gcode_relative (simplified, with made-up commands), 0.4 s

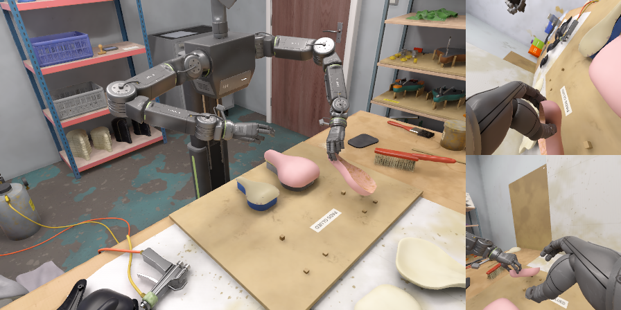R 457 -218 339, 13 81 -57, 93 9 35, 58, tips 13 4 104, 20 74 105, 5 74 105, -9 34 55, -18 33 50. L 603 35 181, 36 -18 -92, -15 96 -25, 28, tips 13 -17 105, 20 -56 105, 5 -59 105, -9 -35 48, -18 -34 43. Base. Camera 1063 -960 831, -62 60 -51, 72 69 -6

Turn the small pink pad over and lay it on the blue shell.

T1 G91 G1 X28.3 Y82.8 Z10.0 A19.9 B4.3 C3.4 S58.2
T2 G91 G1 X-29.7 Y-9.8 Z54.0 A-13.9 B14.3 C11.4 S11.9
